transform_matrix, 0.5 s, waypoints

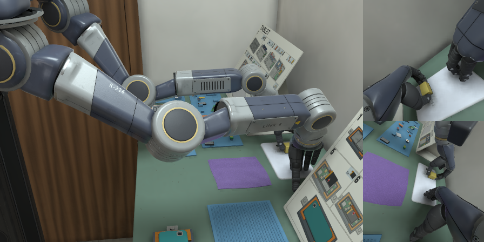R 647 -85 26, -3 -13 -99, 34 93 -14, 96, tips 15 -12 123, 21 106 124, 4 106 125, -13 107 122, -28 104 102. L 686 71 22, 2 0 -100, -100 0 -2, 28, tips 17 -27 124, 24 -69 125, 7 -69 125, -10 -43 56, -22 -42 51. Base. Camera 324 -816 559, 5 90 -44, 100 -7 -3
right matrix: -0.941 0.336 -0.033 0.647 0.337 0.932 -0.133 -0.085 -0.014 -0.136 -0.991 0.026; gripper: 0.096; thumb: 0.015 -0.012 0.123; index: 0.021 0.106 0.124; middle: 0.004 0.106 0.125; ring: -0.013 0.107 0.122; little: -0.028 0.104 0.102
left matrix: 0.001 -1.000 0.022 0.686 -1.000 -0.001 -0.002 0.071 0.002 -0.022 -1.000 0.022; gripper: 0.028; thumb: 0.017 -0.027 0.124; index: 0.024 -0.069 0.125; middle: 0.007 -0.069 0.125; ring: -0.010 -0.043 0.056; little: -0.022 -0.042 0.051
base: 0.000 0.000 0.000

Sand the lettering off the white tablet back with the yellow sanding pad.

right matrix: -0.942 0.331 -0.057 0.644 0.336 0.928 -0.165 -0.089 -0.001 -0.174 -0.985 0.016; middle: 0.005 0.100 0.128
left matrix: 0.001 -1.000 0.010 0.685 -1.000 -0.001 0.001 0.070 -0.001 -0.010 -1.000 0.024; gripper: 0.013; thumb: 0.020 -0.063 0.109; index: 0.021 -0.049 0.118; middle: 0.005 -0.051 0.117; ring: -0.011 -0.042 0.056; little: -0.022 -0.042 0.050
